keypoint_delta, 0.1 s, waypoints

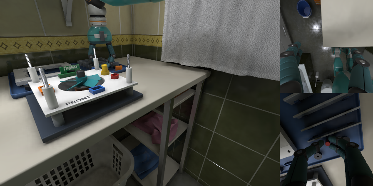R -156 128 540, -2 100 6, 89 -1 45, 11, tips 0 -15 145, 12 13 146, -12 14 146. L -394 -6 -41, 0 100 0, 76 0 65, 126, tips 0 75 145, 12 -74 147, -12 -74 147. Base. Head -40 26. Camera 897, 0 44 90, 100 0 0

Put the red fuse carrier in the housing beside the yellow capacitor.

R501500500504500503492500497t500504500i500495500m500496500 L500499500500501500500500500 B500500500 E498500
